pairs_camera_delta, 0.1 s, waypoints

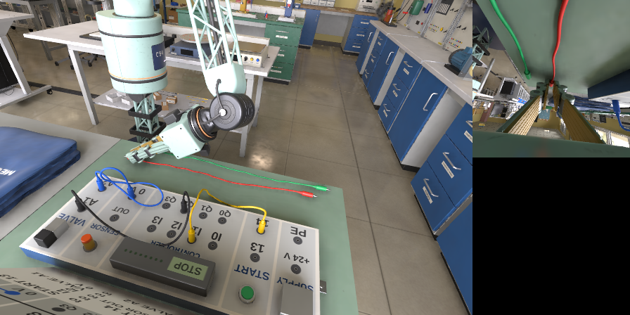R -293 -10 722, -84 29 45, -22 58 -78, 11. Camera 1279, 8 -79 -61

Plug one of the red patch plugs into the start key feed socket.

position x=+2 y=-16 z=-12 rotation rx=+0.0 ry=+0.4 rz=-0.5 grip=-11
